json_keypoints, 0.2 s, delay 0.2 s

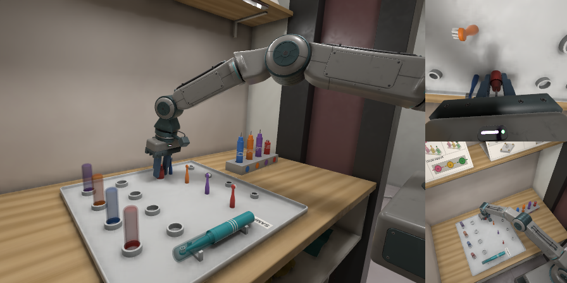R 747 286 25, 21 4 -98, -22 98 0, 24. Base. Camera 102 627 284, 73 -65 -21, -66 -75 3
{"arm": {"points": [722.2, 280.4, 142.0, 751.7, 264.0, 24.7, 742.0, 307.3, 24.6]}, "base": [0.0, 0.0, 0.000]}

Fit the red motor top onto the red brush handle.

{"arm": {"points": [722.9, 281.0, 151.8, 749.7, 276.5, 34.5, 745.3, 296.1, 34.5]}}
